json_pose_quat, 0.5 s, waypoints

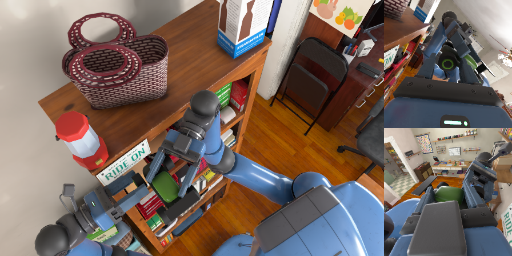R 334 186 1938, -36 92 -14, 93 37 2, 73. L 396 231 1903, -10 -100 0, -88 8 47, 57. Camera 115 292 2627, 36 -32 -87, -68 -73 -2
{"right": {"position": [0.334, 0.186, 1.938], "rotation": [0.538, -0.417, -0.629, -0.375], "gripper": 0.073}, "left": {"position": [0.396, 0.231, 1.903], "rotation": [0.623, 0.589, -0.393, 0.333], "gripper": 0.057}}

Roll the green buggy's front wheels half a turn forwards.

{"right": {"position": [0.334, 0.185, 1.939], "rotation": [0.538, -0.417, -0.629, -0.376], "gripper": 0.064}, "left": {"position": [0.397, 0.230, 1.903], "rotation": [0.620, 0.593, -0.393, 0.331], "gripper": 0.038}}
